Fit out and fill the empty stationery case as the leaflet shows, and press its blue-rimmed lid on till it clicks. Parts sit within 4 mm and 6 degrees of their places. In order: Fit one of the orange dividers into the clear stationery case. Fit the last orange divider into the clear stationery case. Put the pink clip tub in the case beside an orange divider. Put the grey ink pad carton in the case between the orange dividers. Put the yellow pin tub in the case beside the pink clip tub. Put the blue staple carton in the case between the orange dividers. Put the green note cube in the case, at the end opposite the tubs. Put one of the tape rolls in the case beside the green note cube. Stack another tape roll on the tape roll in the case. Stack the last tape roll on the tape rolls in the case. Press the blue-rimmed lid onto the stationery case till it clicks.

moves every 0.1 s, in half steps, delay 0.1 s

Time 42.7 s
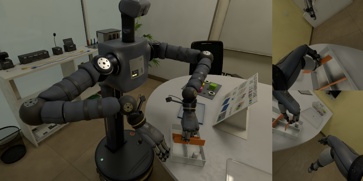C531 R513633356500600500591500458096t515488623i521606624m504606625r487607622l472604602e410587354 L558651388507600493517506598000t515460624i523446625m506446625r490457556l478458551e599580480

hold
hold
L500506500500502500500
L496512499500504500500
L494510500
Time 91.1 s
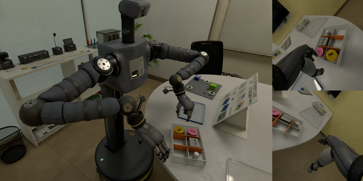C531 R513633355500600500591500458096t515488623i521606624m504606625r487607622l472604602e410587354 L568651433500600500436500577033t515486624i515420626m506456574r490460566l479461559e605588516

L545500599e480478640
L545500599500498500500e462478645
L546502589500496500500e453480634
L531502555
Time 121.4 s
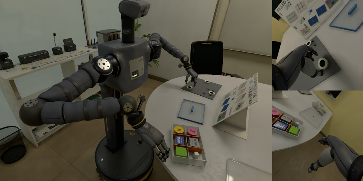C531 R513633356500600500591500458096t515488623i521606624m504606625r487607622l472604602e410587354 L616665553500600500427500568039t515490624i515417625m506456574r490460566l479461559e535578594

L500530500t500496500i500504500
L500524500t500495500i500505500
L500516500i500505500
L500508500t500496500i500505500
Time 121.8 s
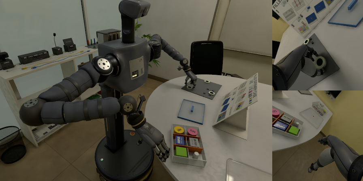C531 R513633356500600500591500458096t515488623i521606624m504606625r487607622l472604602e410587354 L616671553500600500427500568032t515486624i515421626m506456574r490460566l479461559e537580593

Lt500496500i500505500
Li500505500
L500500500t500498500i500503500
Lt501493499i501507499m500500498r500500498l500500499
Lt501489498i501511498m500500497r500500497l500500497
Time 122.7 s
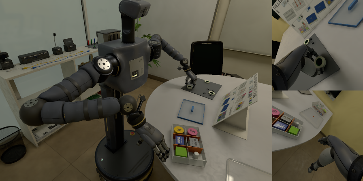C531 R513633356500600500591500458096t515488623i521606624m504606625r487607622l472604602e410587354 L616667553500600500427500568028t515483624i515425625m506456569r490460562l479460555e536578593

L499432489m500500497r500500497l500500498
L495434467
L491446441499502502500m500500497r500499497l500500498
L488470417e520468496
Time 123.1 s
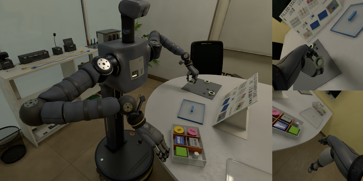C531 R513633356500600500591500458096t515488623i521606624m504606625r487607622l472604602e410587354 L615653546500600500427500569028t515483624i515425625m506456566r491460559l479460553e534570593

L486490402500502500500m500500497l500499498e543476490
L486498395m500499498r499499499e554484487
L485500393498502499500e553502489
L484500395498502499500e553522489
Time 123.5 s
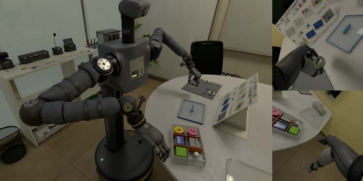C531 R513633356500600500591500458096t515488623i521606624m504606625r487607622l472604602e410587354 L611652523500600500429500570028t515483624i515425625m506455563r490458557l478459551e545567591

L484500395r500499499e558536486
L484500395500502500500e569536479
L486500395e578534471
L483500397
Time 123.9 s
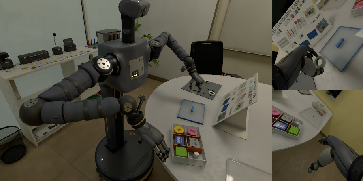C531 R513633356500600500591500458096t515488623i521606624m504606625r487607622l472604602e410587354 L607652500500600500430500571028t515483624i515425625m506455563r490458556l478459551e560575586

L481498396498502499500
L479500397
L479500397500502500500
L477500397
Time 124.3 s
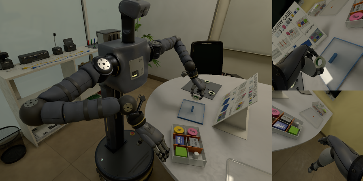C531 R513633356500600500591500458096t515488623i521606624m504606625r487607622l472604602e410587354 L603652477500600500431501572028t515483624i515425625m506455563r490458556l478459551e580580572

L477500397500502500500
L475500398e578514396
L473500398500502500500
L473498398
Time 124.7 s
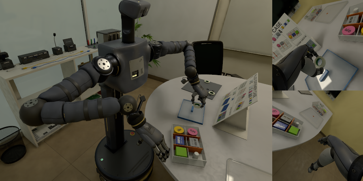C531 R513633356500600500591500458096t515488623i521606624m504606625r487607622l472604602e410587354 L597652454501600500432500573028t515483624i515425625m506455563r490458556l478459551e597583549

L470500399500502500500
L470500399498504499500
L470500399e526508387
L470498399500502500500
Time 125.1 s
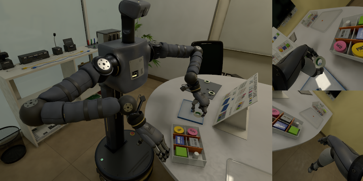C531 R513633356500600500591500458096t515488623i521606624m504606625r487607622l472604602e410587354 L590652432500600499433501574028t515483624i515425625m506455563r490458556l478459551e605587524

L470498399500502500500
L468500398
L470500401500502500500e491506393
L470500401e484502395
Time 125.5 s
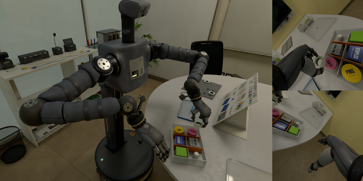C531 R513633356500600500591500458096t515488623i521606624m504606625r487607622l472604602e410587354 L583652409500600500434500575028t515483624i515425625m506455563r490458556l478459551e604589499

L470498399498502499500e476504399
L470498399498504499500e470506405
L471500401e465508410
L474510408e460512417
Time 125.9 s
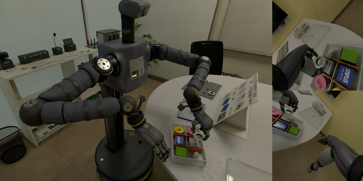C531 R513633355500600500591500458096t515488623i521606624m504606625r487607622l472604602e410587354 L576652387500600500436500577028t515483624i515425625m506455563r490458556l478459551e597590477

L476518422498502499500e461514430
L485528452
L494532479
L499520496
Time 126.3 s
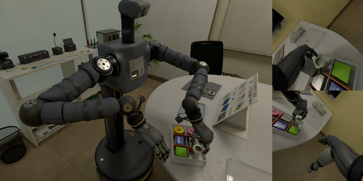C531 R513633355500600500591500458096t515488623i521606624m504606625r487607622l472604602e410587354 L572657375500600500436500577028t515483624i515425625m506455563r490458556l478459551e591594467

hold
hold
hold
hold
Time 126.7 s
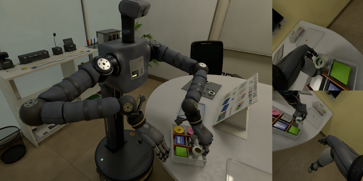C531 R513633355500600500591500458096t515488623i521606624m504606625r487607622l472604602e410587354 L572658375500600499436501577028t515483624i515425625m506455563r490458556l478459551e591594467

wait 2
L500510500
L500520500502500501500
L500524500
L500522500
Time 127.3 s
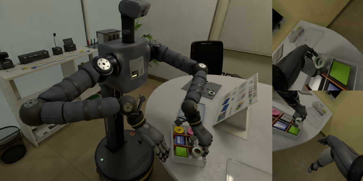C531 R513633355500600500591500458096t515488623i521606624m504606625r487607622l472604602e410587354 L573661375500600500436500577028t515483624i515425625m506455563r490458556l478459551e590596466

L498518501
L498510499t501491499i501509498
L500506500t500497500i500503500
Lt500501500i500499500
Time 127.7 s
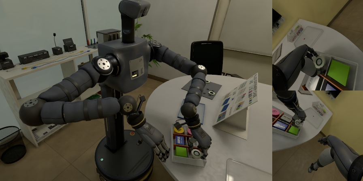C531 R513633356500600500591500458096t515488623i521606624m504606625r487607622l472604602e410587354 L572664375500600500436500577028t515483624i515425625m506455563r490458556l478459551e589598466

Lt500502500i500498500
Lt500503500i500497500
hold
Lt500501500i500498500m500501502r500501502l500501502
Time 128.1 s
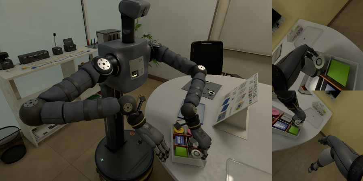C531 R513633356500600500591500458096t515488623i521606624m504606625r487607622l472604602e410587354 L572665375500600500436500577033t515486624i515422625m506455563r490458556l478459551e589598466

L500496500m500501506r500501504l500501503
L500482500m500502507r500501503
L503462505m500500506r500501506l501501505
L511446520m500500505e521462519
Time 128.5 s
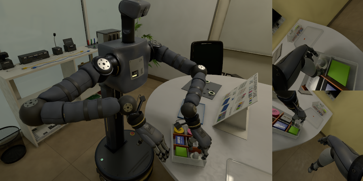C531 R513633355500600500591500458096t515488623i521606624m504606625r487607622l472604602e410587354 L572662375500600500436500577033t515487624i515421625m506457569r490459560l478460554e590596467

L521442540t500503500i500496500r500501504l500501504
L535460565500498500500m500500502r500500502l500500502
L543482584r500500502l500500502
L549496592499498502500m500500501e539490593
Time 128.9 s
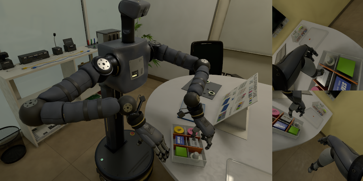C531 R513633355500600500591500458096t515488623i521606624m504606625r487607622l472604602e410587354 L578652386501600500436500577037t515489624i515417625m506457573r490460565l478461559e599590480

L551500595e532488595
L549500594502498501500e525490597
L549500594502496501500e518490599
L549500594e511490602
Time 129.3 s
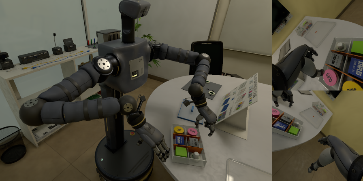C531 R513633356500600500591500458096t515488623i521606624m504606625r487607622l472604602e410587354 L588652404500600500435500576038t515490624i515417625m506457574r490460566l478461560e604588496

L549500592500498500500e504490604
L549500592500498500500e496486601
L549500594
L549500594502498501500
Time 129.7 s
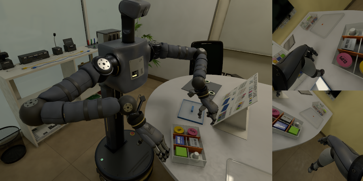C531 R513633356500600500591500458096t515488623i521606624m504606625r487607622l472604602e410587354 L599652425500600500433500574038t515490624i515417625m506457574r490460566l478461560e605586520

L549502594
L551500593500498500500
L549500594500498500500
L549500594500496500500
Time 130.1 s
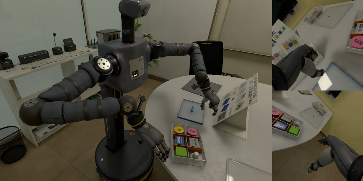C531 R513633356500600500591500458096t515488623i521606624m504606625r487607622l472604602e410587354 L611652445500600500432500573038t515490624i515417625m506457574r490460566l478461560e600584542

L549500592
L551500593
L549500592500498500500
L549500594
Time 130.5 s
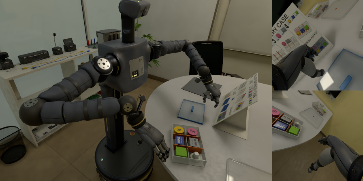C531 R513633356500600500591500458096t515488623i521606624m504606625r487607622l472604602e410587354 L623652469500600500431500572038t515490624i515417625m506457574r490460566l478461560e588581564

L549500594500498500500
L549500594502496501500
L551500593
L551500593500498500500
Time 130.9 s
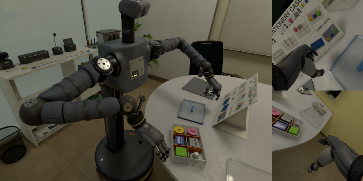C531 R513633356500600500591500458096t515488623i521606624m504606625r487607622l472604602e410587354 L634652489499600500429500570038t515490624i515417625m506457574r490460566l478461560e578579573

L549500594e468498524
L549500594501498498500e473502519
L549500592e481502515
Re499502502 L549500592500498500500e487502509
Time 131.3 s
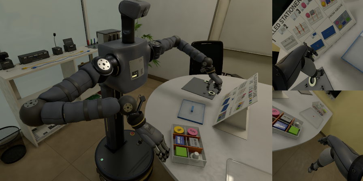C531 R513633356500600500591500458096t515488623i521606624m504606625r487607622l472604602e410588354 L646652510500600500428500569038t515490624i515417625m506457574r490460566l478461560e573579578

Re500494500 L546506589
L539526572500498500500
L527546554
L516546530
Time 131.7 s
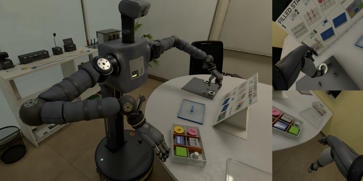C531 R513633356500600500591500458096t515488623i521606624m504606625r487607622l472604602e410587354 L655656528499600499427500568038t515490624i515417625m506457574r490460566l478461560e573579577

L505538510
L500522500
hold
hold
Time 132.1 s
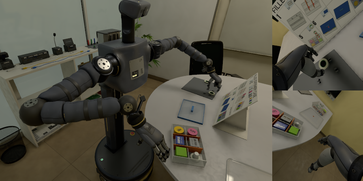C531 R513633356500600500591500458096t515488623i521606624m504606625r487607622l472604602e410587354 L657662530500600499427500568038t515490624i515417625m506457574r490460566l478461560e575580576

L500500500
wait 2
L498512499
L498524499
L500530500
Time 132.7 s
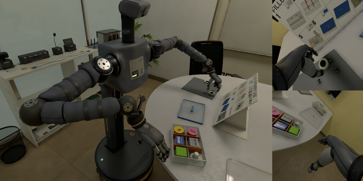C531 R513633356500600500591500458096t515488623i521606624m504606625r487607622l472604602e410587354 L656664530500600500427500568038t515490624i515417625m506457574r490460566l478461560e576580575

L500530500502500499500t500495500i500504500
L500524500i500505500
L500514500t500495500i500505500
L500508500t500496500i500505500
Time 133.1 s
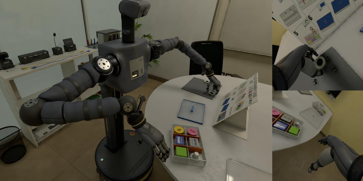C531 R513633356500600500591500458096t515488623i521606624m504606625r487607622l472604602e410587354 L657670530500600501427500568032t515486624i515421625m506457574r490460566l478461560e578580573

Li500505500
L500502500t500501500i500502500
Lt501497500i501504500l500500499
Lt501492499i501508499m500500497r500500497l500500498
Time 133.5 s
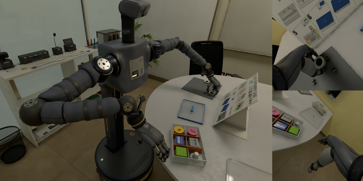C531 R513633356500600500591500458096t515488623i521606624m504606625r487607622l472604602e410587354 L657671530500600501427500568030t515485624i515424626m506457574r490460566l478461560e579580573

Lt501488498i501511498l501500497
L500498500m500500497r500500497
L500480500t500487498i501512498m500500497r500500497l501499497
L501458498m500500497r500500497
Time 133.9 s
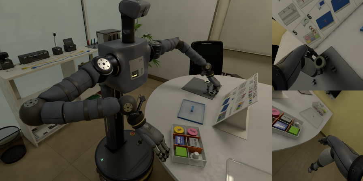C531 R513633356500600500591500458096t515488623i521606624m504606625r487607622l472604602e410587354 L657669530500600501427500568027t515483624i515425625m506457570r490460562l479461556e578580574

L499440498m500500497r500500497l500500498
L495430490m500500497r500500497l500500498
L483434468
L469446443500502500500m500500497r500499497l500499498
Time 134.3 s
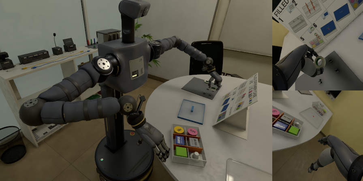C531 R513633356500600500591500458096t515488623i521606624m504606625r487607622l472604602e410587354 L655656527500600501427500568027t515483624i515425625m506457567r490460559l479460553e573579578

L459470421
L453490408499502502500
L450500403499502502500m500499498r499499499l500499499
L450502403500502500500
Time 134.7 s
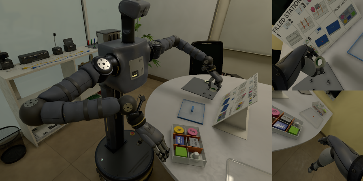C531 R513633356500600500591500458096t515488623i521606624m504606625r487607622l472604602e410587354 L645652508500600501428499569027t515483624i515425625m506456564r490459557l478459552e574578577

L449500405500502500500
L449500405499502502500m500499499r500498499
L450500403498502501500
L450500403498502499500
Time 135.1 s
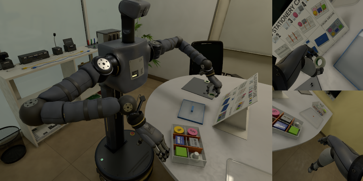C531 R513633356500600500591500458096t515488623i521606624m504606625r487607622l472604602e410587354 L635652489500600501429499571028t515483624i515425625m506455563r490457556l478458551e578579573

L449500405500502500500e547506454
L449500405500502500500e550504444
L450500403500502500500e550506438
L449500405500502500500e550506432
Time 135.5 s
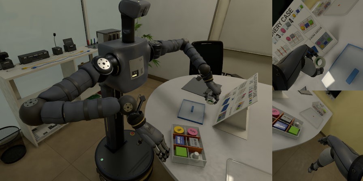C531 R513633356500600500591500458096t515488623i521606624m504606625r487607622l472604602e410587354 L622652466500600501431500572028t515483624i515425625m506455562r490457556l478458551e591581559

L449500405500502500500
L450498403499504502500
L450500403
L449500405500502500500
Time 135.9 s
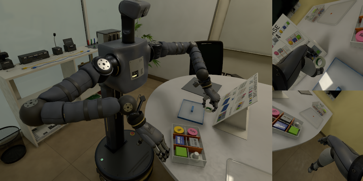C531 R513633356500600500591500458096t515488623i521606624m504606625r487607622l472604602e410587354 L610652444500600501432499573028t515483624i515425625m506455562r490457556l478458551e601583541

L447500405
L449498405498502499500e523506398
L449500405
L449500405500502500500
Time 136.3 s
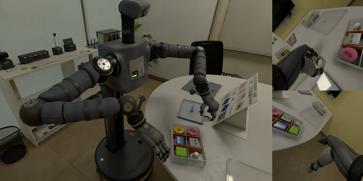C531 R513633356500600500591500458096t515488623i521606624m504606625r487607622l472604602e410587354 L599652423500600500433500574028t515483624i515425625m506455562r490457556l478458551e605586518

L449500405500504500500
L449500405e491510393
L449500405e485502393
L449498405500502500500
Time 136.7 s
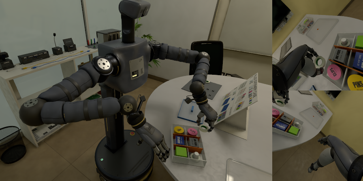C531 R513633356500600500591500458096t515488623i521606624m504606625r487607622l472604602e410587354 L587652402500600501434499575028t515483624i515425625m506455562r490457556l478458551e603588494

L449498405500504500500
L451502406
L453508413498502499500e458508410
L458518425
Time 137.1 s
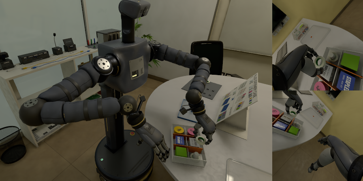C531 R513633355500600500591500458096t515488623i521606624m504606625r487607622l472604602e410587354 L576653382500600501436499577028t515483624i515425625m506455562r490457556l478458551e595590473

L475526453
L489532480
L499520496t502488498
hold
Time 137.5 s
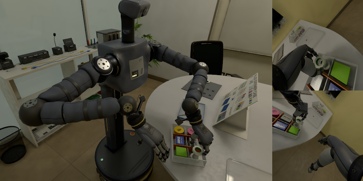C531 R513633355500600500591500458096t515488623i521606624m504606625r487607622l472604602e410587354 L573658375500600501436499577028t515483624i515425625m506455562r490457556l478458551e590594466

L500500500
hold
hold
hold
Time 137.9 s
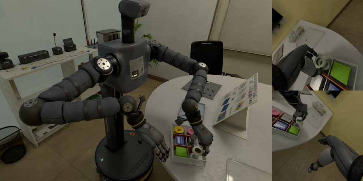C531 R513633355500600500591500458096t515488623i521606624m504606625r487607622l472604602e410587354 L572658375500600500436500577028t516483624i515425625m506455562r490457556l478458551e590594466

L499510502
L499520502501502498500
L498524499
L500522500t499488498
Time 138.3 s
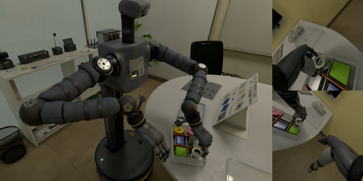C531 R513633355500600500591500458096t515488623i521606624m504606625r487607622l472604602e410587354 L572662375501600501437500577028t516483624i515425625m506455562r490457556l478458551e590596466

L499518502
L500510500t500491499i501509499
L500504500t501497500i500503500
L500502500t501501500i500499500
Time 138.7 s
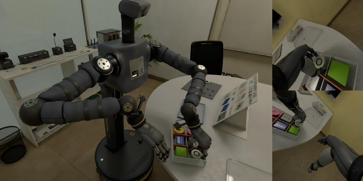C531 R513633356500600500591500458096t515488623i521606624m504606625r487607622l472604602e410587354 L572665375501600501437500577029t515483624i515424626m506455562r490457556l478458551e589597466

L500502500t501502500i500498500
Lt500503500i500497500
hold
Lt500501500m500501502r500501501l500501501
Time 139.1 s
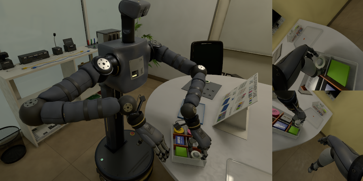C531 R513633355500600500591500458096t515488623i521606624m504606625r487607622l472604602e410587354 L572665375501600501437500577033t516486624i515421626m506455562r490457556l478458551e589598466

L500496500m500501506r500501502l500502504
L502480501t499500500r500502506l500501503
L503462505m500500506r500501504l501502503e511474505
L508446521500496500500m500500506r500503504l501501504e520462517
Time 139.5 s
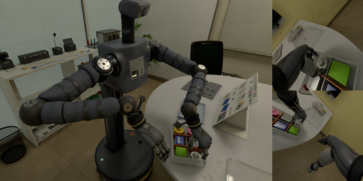C531 R513633355500600500591500458096t515488623i521606624m504606625r487607622l472604602e410587354 L573661375501600500437500577033t515486624i515421626m506456569r490459561l478460555e590595466

L518442543500494500500t500503500i500496500r500502504
L532460568500492500500m500500503l500499503
L540482589499490502500t500503500l500500502
L543494599501488502500r500499501e538492589
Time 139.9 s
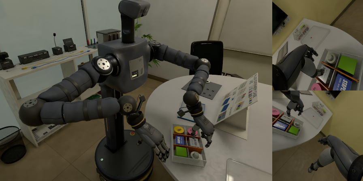C531 R513633355500600500591500458096t515488623i521606624m504606625r487607622l472604602e410587354 L579652389501600500432501573037t515489624i515417626m506456574r490461564l478461559e598590479

L543500599502488501500m500500501r500499501e531490589
L543502599500490500500r500499501e526488594
L543500599500490500500
L543500599502488501500
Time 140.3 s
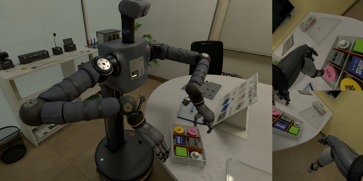C531 R513633355500600500591500458096t515488623i521606624m504606625r487607622l472604602e410587354 L588652408500600500427500568038t515490624i515417626m506456574r490460565l478461559e604588495

L543500599502488501500
L543500599500490500500
L543500599500490500500e491486604
L543500599502488501500e485482598
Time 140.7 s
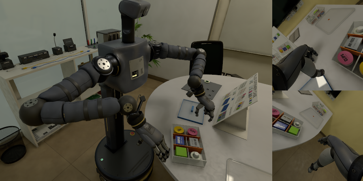C531 R513633355500600500591500458096t515488623i521606624m504606625r487607622l472604602e410587354 L599652433500600500420500561038t515490624i515417626m506456574r490460566l478461559e605586524

L544500597502488501500e477488602
L543500599500490500500e467490601
L543500599500490500500e461486601
L543500599500488500500e455486593
